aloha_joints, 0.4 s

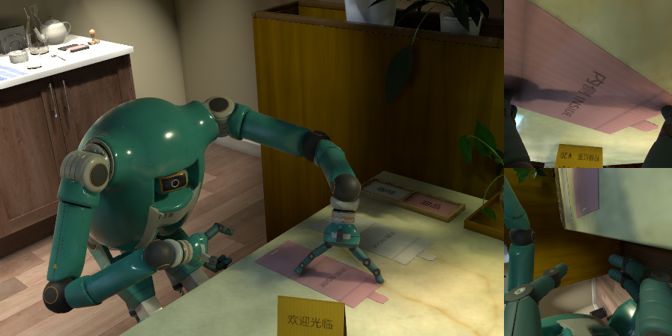R joints 35 37 -9 129 -91 67 -45, 368 -26 780, 2 94 -34, 0 -34 -94, 60, tips 0 -39 145, 12 38 146, -12 38 146. L joints 101 44 -58 67 -95 72 70, 673 65 749, 15 -37 -92, 88 46 -4, 126, tips 0 103 125, 12 -102 129, -12 -102 129. Torso joints 323. Base. Camera 1488 -1017 1687, -65 64 -41, 72 69 -7
[1.754, 0.768, -1.010, 1.174, -1.650, 1.256, 1.217, 1.00, 0.000, 0.103, 0.125, 0.012, -0.102, 0.129, -0.012, -0.102, 0.129, 0.603, 0.650, -0.164, 2.258, -1.589, 1.166, -0.784, 0.47, 0.000, -0.039, 0.145, 0.012, 0.038, 0.146, -0.012, 0.038, 0.146, 0.323, 0.000, 0.000, 0.000]

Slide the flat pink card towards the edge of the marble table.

[1.705, 0.842, -1.005, 1.328, -1.655, 1.251, 1.289, 1.00, 0.000, 0.102, 0.126, 0.012, -0.102, 0.129, -0.012, -0.102, 0.129, 0.604, 0.649, -0.165, 2.258, -1.590, 1.166, -0.782, 0.48, 0.000, -0.039, 0.145, 0.012, 0.038, 0.146, -0.012, 0.038, 0.146, 0.323, 0.000, 0.000, 0.000]
